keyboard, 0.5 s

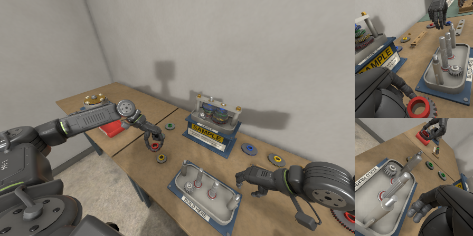R 237 440 167, 1 100 0, -73 0 68, 30, tips 13 18 105, 20 61 105, 6 61 105, -9 34 55, -18 33 49. L -97 421 337, 7 92 -38, -98 0 -19, 25, tips 13 -13 105, 13 -62 105, 5 -38 53, -9 -35 48, -18 -35 43. Base. Camera 572, 0 62 79, 100 0 0

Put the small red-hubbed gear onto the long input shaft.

L> d102 r26 s60 e24 x15 ring 0 -1 -1 little 0 -1 -1
